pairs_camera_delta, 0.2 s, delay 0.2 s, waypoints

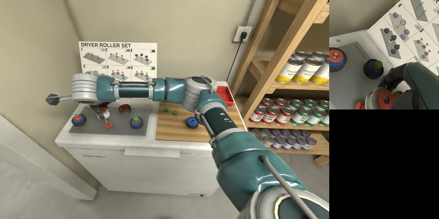R -263 11 594, 0 69 72, -31 -69 66, 43, tips 16 16 124, 24 74 126, 7 74 125, -10 43 55, -22 42 51. Base. Head -26 46. Camera 551, 0 -69 -72

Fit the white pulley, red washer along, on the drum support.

position x=-1 y=+7 z=+8 rotation rx=+0.1 ry=-0.1 rz=+0.1 grip=-14 thumb thumb_x=+0 thumb_y=+18 thumb_z=-3 index index_x=-1 index_y=-9 index_z=-1 middle middle_x=+0 middle_y=-10 middle_z=-2 ring ring_x=+0 ring_y=+0 ring_z=+0 little little_x=+0 little_y=+0 little_z=+0 | base forward=+0 left=+0 turn_left=+0.0 | head pan=+0.5 tilt=-0.1
